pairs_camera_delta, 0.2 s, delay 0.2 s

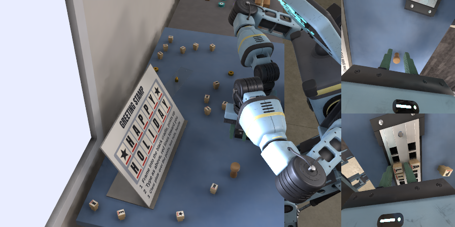R 339 5 1440, -2 72 69, -98 -17 15, 32. L 228 76 1231, -2 72 70, 97 17 -14, 32. Base. Camera 1033, 2 -72 -69

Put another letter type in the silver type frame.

R: position x=-13 y=-42 z=-9 rotation rx=+0.1 ry=-1.8 rz=-1.7 grip=+2 | L: position x=+0 y=-1 z=+0 rotation rx=+0.0 ry=+0.2 rz=+0.2
